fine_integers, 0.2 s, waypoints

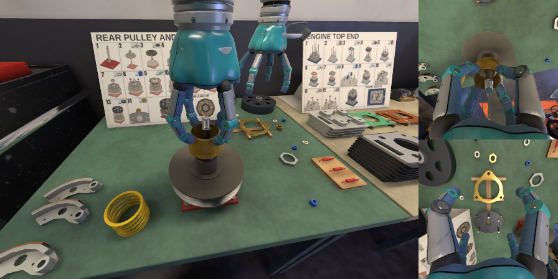R 533 -215 154, 0 0 -100, -70 72 0, 118, tips 0 -66 123, 65 0 123, 0 65 123, -65 0 123. L 346 -39 145, -1 0 -100, 48 -88 0, 42, tips 0 27 123, 28 0 123, 0 -29 123, -28 0 123. Base. Head -9 38. Camera 162 -14 271, 78 -13 -62, -16 -99 0
53291,-21467,15412,-11838,29055,-47,11820,0,-6611,12327,6549,0,12318,0,6549,12318,-6549,0,12318,34612,-3865,14511,-30417,-7782,125,4217,0,2656,12309,2812,0,12265,0,-2900,12293,-2758,0,12294,0,0,0,-1627,6637

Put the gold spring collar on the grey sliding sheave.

53292,-21465,15405,-11837,29057,-47,11794,0,-6604,12331,6585,0,12309,0,6586,12308,-6585,0,12309,34605,-3850,13971,-30413,-7781,125,2719,0,1210,11706,912,-100,11565,0,-825,11462,-859,-100,11494,2,1,-2,-1625,6634
